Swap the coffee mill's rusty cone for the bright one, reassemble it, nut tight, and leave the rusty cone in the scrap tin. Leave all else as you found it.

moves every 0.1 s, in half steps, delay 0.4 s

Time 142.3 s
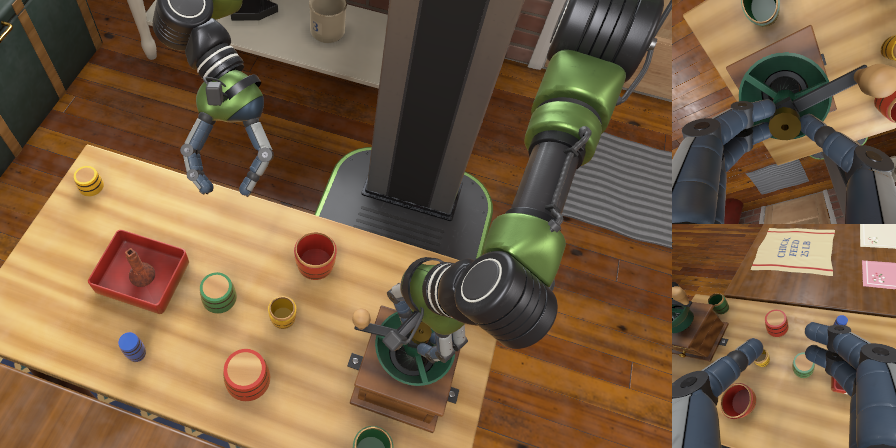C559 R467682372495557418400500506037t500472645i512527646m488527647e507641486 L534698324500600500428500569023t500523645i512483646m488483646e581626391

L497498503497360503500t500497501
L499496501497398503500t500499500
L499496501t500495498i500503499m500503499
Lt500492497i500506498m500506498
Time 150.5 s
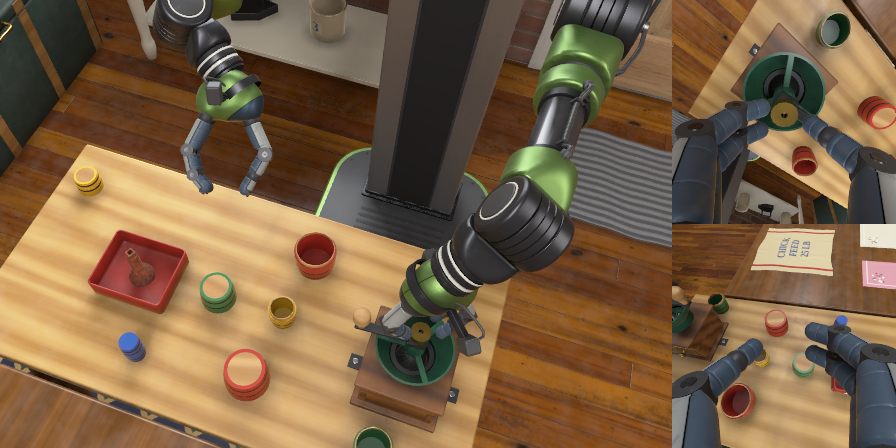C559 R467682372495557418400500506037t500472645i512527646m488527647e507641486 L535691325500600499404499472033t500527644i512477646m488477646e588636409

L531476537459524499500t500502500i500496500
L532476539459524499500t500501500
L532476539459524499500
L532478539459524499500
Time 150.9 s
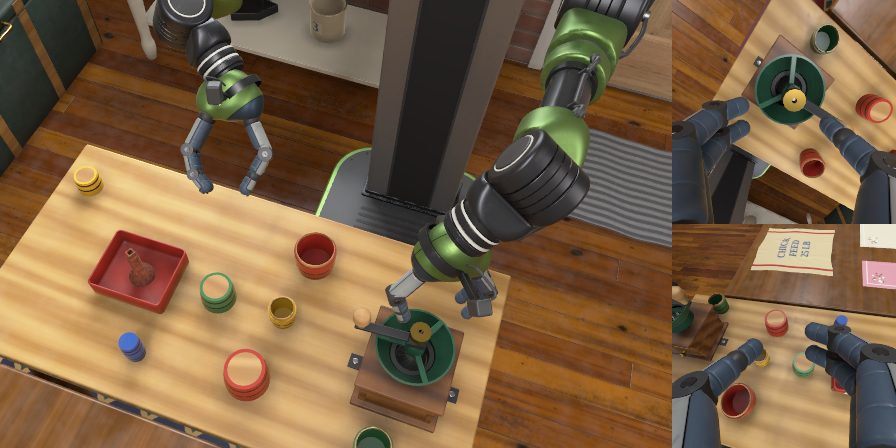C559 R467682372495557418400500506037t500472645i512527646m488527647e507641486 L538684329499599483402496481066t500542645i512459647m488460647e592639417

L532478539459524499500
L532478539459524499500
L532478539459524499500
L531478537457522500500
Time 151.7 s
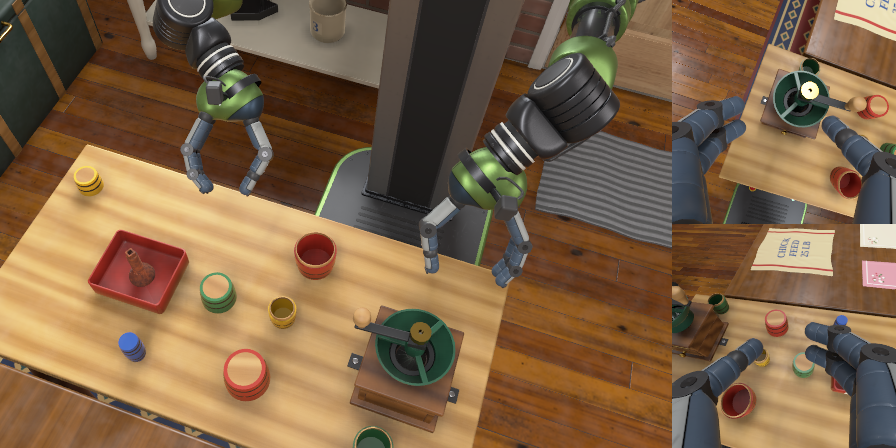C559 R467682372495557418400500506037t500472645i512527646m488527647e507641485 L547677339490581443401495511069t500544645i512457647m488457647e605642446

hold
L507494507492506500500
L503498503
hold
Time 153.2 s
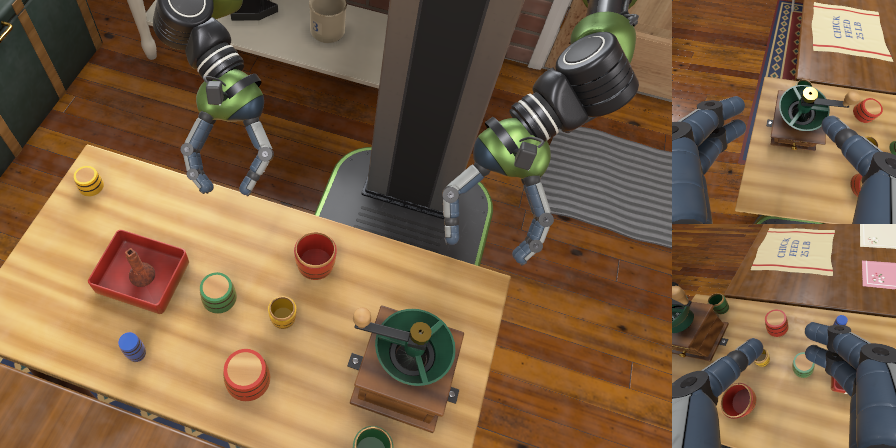C559 R467682372495557418400500506037t500472645i512527646m488527647e507641485 L553672345480564426404500527069t500544645i512457647m488457647e611638463

done
